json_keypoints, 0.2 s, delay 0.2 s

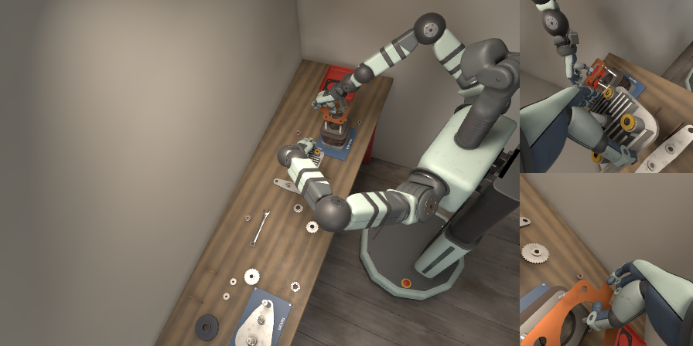R 559 -8 205, -2 4 -100, 96 29 -1, 22, tips 14 15 92, 14 62 92, 5 37 53, -9 36 47. L 464 224 252, 0 0 -100, -24 97 0, 81, tips 13 12 102, 18 -97 99, 3 -97 100, -10 -97 98. Base. Camera 33 679 1393, 41 -24 -88, -75 -64 -18
{"right": {"points": [561.2, -13.8, 325.0, 538.8, -14.6, 205.3, 578.8, -2.4, 205.1], "thumb": [13.7, 15.1, 91.5], "index": [13.6, 61.6, 91.7], "middle": [5.3, 37.4, 52.7], "ring": [-8.6, 36.3, 47.4]}, "left": {"points": [464.0, 224.0, 371.5, 452.4, 272.6, 251.4, 476.6, 175.0, 251.7], "thumb": [13.1, 11.9, 101.7], "index": [17.8, -96.9, 98.6], "middle": [3.4, -96.9, 100.3], "ring": [-10.4, -97.4, 97.6]}, "base": [0.0, 0.0, 0.000]}

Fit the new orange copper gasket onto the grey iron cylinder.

{"right": {"points": [560.0, -9.4, 310.0, 544.1, -5.7, 190.3, 569.6, 2.6, 190.2], "thumb": [14.4, 33.1, 85.3], "index": [16.4, 44.6, 84.7], "middle": [5.3, 37.5, 52.7]}, "left": {"points": [463.5, 223.7, 373.3, 452.0, 272.4, 253.2, 476.3, 174.7, 253.4], "thumb": [11.5, -12.1, 104.7], "index": [17.0, -79.9, 103.6], "middle": [3.8, -87.1, 102.2], "ring": [-10.2, -93.7, 98.9]}}
